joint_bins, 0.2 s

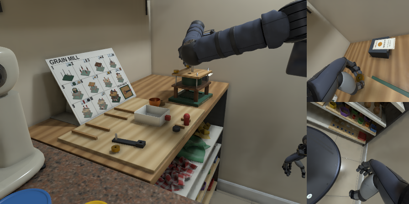R joints -24 11 -7 50 27 -10 -14, 96 -290 488, -37 0 -93, 93 0 -37, 60, tips 15 9 125, 21 84 126, 4 85 125, -12 85 122, -28 87 109. L joints 69 18 -63 82 47 -75 33, 642 16 1072, -1 1 -100, -92 39 1, 19, tips 18 -29 124, 24 -63 126, 6 -64 125, -11 -43 56, -22 -42 51. Torso joints 799. Camera -156 956 1308, 71 -61 -35, -65 -76 -1

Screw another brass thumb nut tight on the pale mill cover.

128 128 129 129 127 128 128 160 128 128 128 128 128 128 128 128 128 128 128 128 128 128 128 130 130 135 108 183 144 30 11 127 129 128 128 129 128 128 128 128 128 128 128 128 128 128 128
